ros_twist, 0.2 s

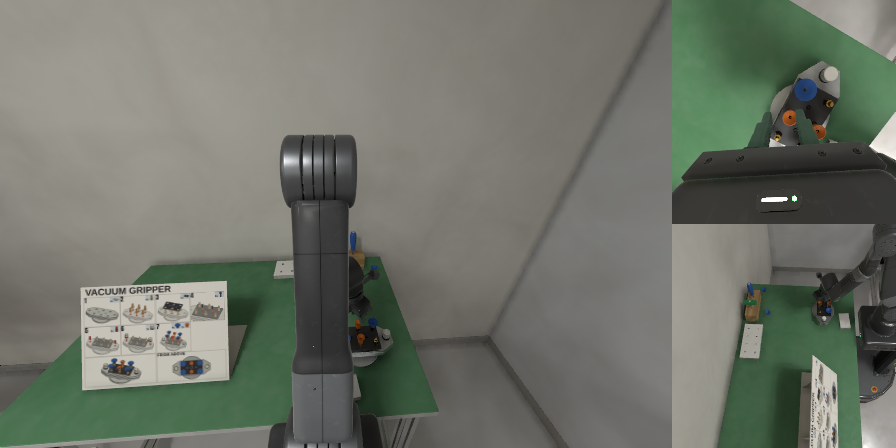R 419 -122 970, 15 -20 -97, -85 -53 -2, 34. Base. Camera -79 -8 1601, 87 -7 -49, -8 -100 0

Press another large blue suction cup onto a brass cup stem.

twist: {linear: {x: 0.196, y: 0.023, z: 0.000}, angular: {x: 0.29, y: -0.07, z: -0.93}}
gripper: {position: 0.051}
cmd_vel: {linear: {x: 0.000, y: 0.000}, angular: {z: 0.00}}
